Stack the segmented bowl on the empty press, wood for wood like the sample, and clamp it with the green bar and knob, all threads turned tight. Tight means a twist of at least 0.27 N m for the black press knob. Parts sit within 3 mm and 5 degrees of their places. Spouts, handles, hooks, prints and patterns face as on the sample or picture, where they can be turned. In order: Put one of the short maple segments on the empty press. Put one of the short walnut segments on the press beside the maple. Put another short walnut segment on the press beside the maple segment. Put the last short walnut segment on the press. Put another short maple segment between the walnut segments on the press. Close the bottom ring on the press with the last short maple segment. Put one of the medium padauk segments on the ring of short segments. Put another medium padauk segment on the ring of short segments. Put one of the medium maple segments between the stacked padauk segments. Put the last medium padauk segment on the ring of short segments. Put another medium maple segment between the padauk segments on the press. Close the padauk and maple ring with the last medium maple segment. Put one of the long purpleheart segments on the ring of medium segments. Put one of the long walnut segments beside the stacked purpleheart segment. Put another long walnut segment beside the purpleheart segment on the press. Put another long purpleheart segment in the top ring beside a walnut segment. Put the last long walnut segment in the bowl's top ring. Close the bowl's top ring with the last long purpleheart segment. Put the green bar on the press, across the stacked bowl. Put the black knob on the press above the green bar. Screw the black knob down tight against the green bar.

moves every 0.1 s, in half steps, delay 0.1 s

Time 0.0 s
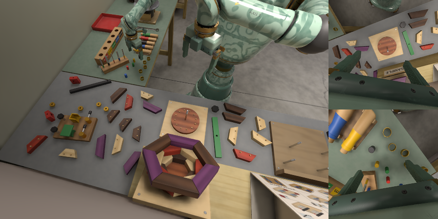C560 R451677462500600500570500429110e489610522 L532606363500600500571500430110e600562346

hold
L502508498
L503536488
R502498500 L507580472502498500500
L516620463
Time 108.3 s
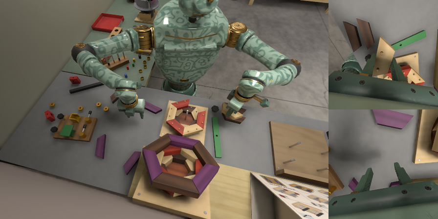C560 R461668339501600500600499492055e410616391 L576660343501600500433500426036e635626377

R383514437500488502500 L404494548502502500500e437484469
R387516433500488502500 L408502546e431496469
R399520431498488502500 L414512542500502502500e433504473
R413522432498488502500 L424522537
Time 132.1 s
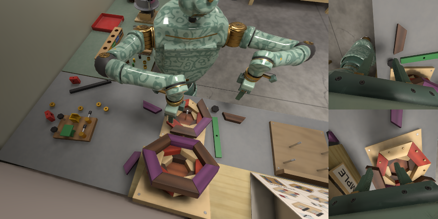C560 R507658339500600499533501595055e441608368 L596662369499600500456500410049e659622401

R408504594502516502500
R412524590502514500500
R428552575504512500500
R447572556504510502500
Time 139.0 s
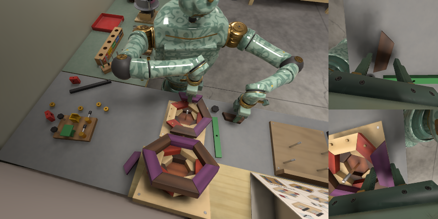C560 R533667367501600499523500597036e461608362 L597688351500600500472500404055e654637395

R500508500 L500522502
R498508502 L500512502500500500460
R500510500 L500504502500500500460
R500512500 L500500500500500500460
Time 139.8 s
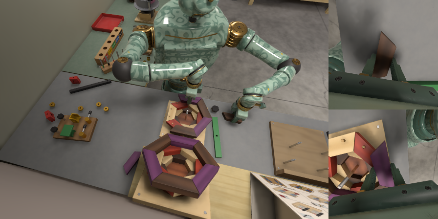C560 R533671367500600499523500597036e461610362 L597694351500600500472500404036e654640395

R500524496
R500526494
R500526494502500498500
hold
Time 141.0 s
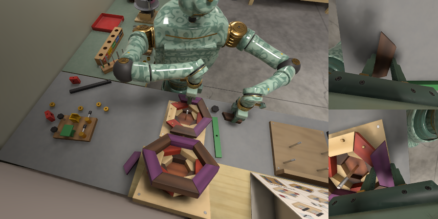C560 R533672367500600499523501597036e462611361 L597694351500600500472500404036e654641395

hold
R498514494502500498513 L500488498
R498502494 L498474498
R498498496 L496452504500496500500
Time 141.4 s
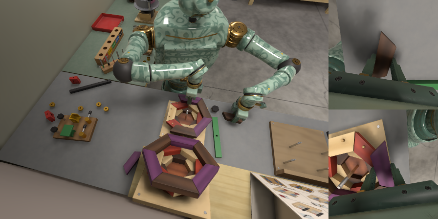C560 R533671367500600499523501597036e461611361 L597692351500600500472500404036e654640395

R498494498 L489432512500494500500
R496484498 L477422521502488500500
R490468498498496500500 L463422528502482500500
R464450490498486500500 L448432532500478500500
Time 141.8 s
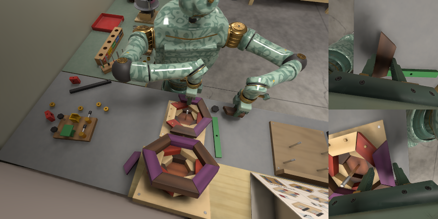C560 R532669366501600500523500597049e460611362 L593678354500600500479500402036e653632393

R439440481496476500530 L436444533500474500500
R413446466496468502500 L424456533502472500500
R402458453496464502500 L419466530502470500500
R397470441494462502500 L417474526502470500500e440464455
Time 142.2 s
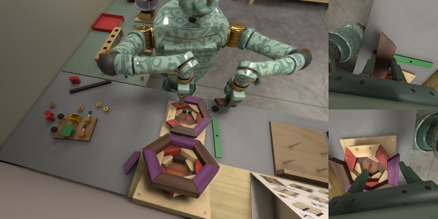C560 R518657361501600497504503600079e448606366 L579666361500600500499500400036e647620387

R397478435494460502500 L413480524502470502500
R399484429494462500500 L411484520500470502500
R401490425496462500500 L411488516500468500500
R404496421496462500500 L409490512500470500500
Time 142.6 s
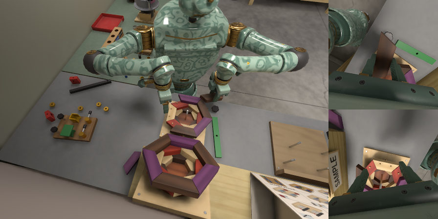C560 R496653347503600494476507597079e430612373 L560662365500600500522500402036e633612377

R408500418494464500500e465546518 L409494510500470502500
R410504414494464500500e477548511 L408496506500470502500
R412510412494464500500 L408498502500470502500
R416520410494464500500 L410500498500470502500
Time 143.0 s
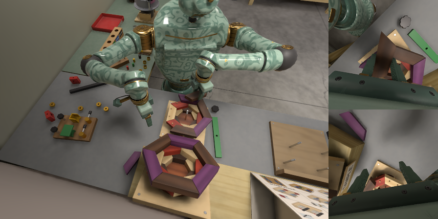C560 R476653329506599492450510586079e422621378 L540661366501600500543500410036e614604371

R422528408494464498500 L412502494500470502500
R432540409494464498500e510526492 L416502490500472502500e420498494
R440554411496466498500e535546474 L425504487498474502500e426504497
R455566424496470500500 L439506483498476502500
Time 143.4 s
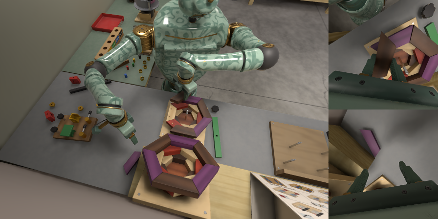C560 R460659309511599491429514569079e423628376 L521661365501600501562500421036e594601369

R471582441496478500500 L453508482500480502500
R484578461496486500500 L467508484500486502500
R493570480498490500500 L480508489500492502500
R500554490 L492506494500496502500
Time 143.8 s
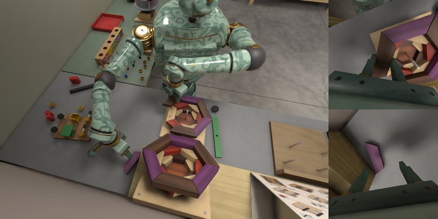C560 R454675298513599492420516557079e431639371 L512663361500600500572500430036e583602370

R502536496 L498502498
R502518500498500500500
R502508502
hold
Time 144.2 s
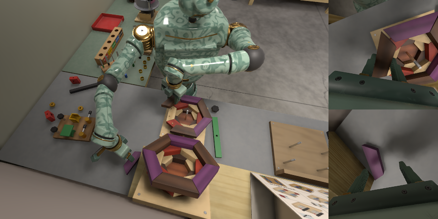C560 R454682297514599491419516556079e432643371 L511664361500600500573500431036e582603370

hold
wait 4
L500498504
hold
L500498504
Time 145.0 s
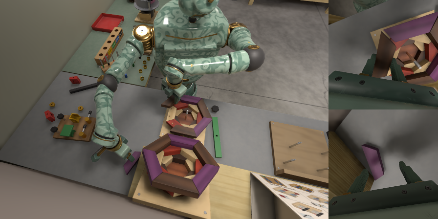C560 R454682297513599491419516556079e432644371 L511664361500600500572500431036e582603370

hold
hold
R506508498 L500512500498498500500
R510518494 L502522498496498502500
R510528492 L504526496498498502500
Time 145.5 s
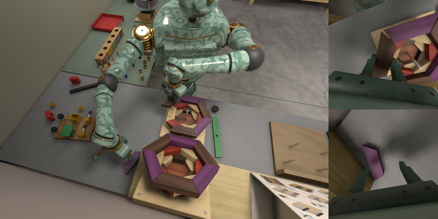C560 R455683297514599491419516556079e433644371 L511665361500600500573500431036e582603369

R508530492 L504522498
R508528496 L502516498
R506524498 L502510498
R502516500 L502508500
